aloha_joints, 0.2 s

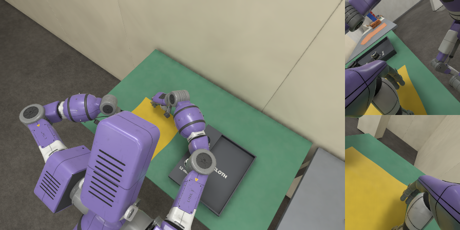R joints 116 -6 -83 52 100 -60 -36, 556 206 40, 0 1 -100, 3 100 1, 58, tips 15 10 124, 21 83 125, 4 83 125, -12 84 122. L joints 71 81 -42 130 110 -66 -52, 347 210 39, 0 0 -100, 3 100 0, 57, tips 15 -12 125, 21 -84 126, 4 -83 125, -12 -84 122. Torso joints 307. Base. Camera 164 -185 1041, 36 29 -89, 61 -79 -1
[1.244, 1.422, -0.736, 2.268, 1.928, -1.157, -0.913, 0.59, 0.015, -0.012, 0.125, 0.021, -0.084, 0.126, 0.004, -0.083, 0.125, -0.012, -0.084, 0.122, 2.025, -0.113, -1.447, 0.907, 1.737, -1.042, -0.629, 0.60, 0.015, 0.010, 0.124, 0.021, 0.083, 0.125, 0.004, 0.083, 0.125, -0.012, 0.084, 0.122, 0.307, 0.000, 0.000, 0.000]

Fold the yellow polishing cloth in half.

[1.208, 1.415, -0.759, 2.260, 1.888, -1.122, -0.934, 0.60, 0.015, -0.010, 0.125, 0.021, -0.083, 0.126, 0.004, -0.083, 0.125, -0.012, -0.084, 0.122, 1.994, -0.116, -1.458, 0.896, 1.728, -1.017, -0.648, 0.60, 0.015, 0.010, 0.124, 0.021, 0.083, 0.126, 0.004, 0.083, 0.125, -0.012, 0.084, 0.122, 0.307, 0.000, 0.000, 0.000]
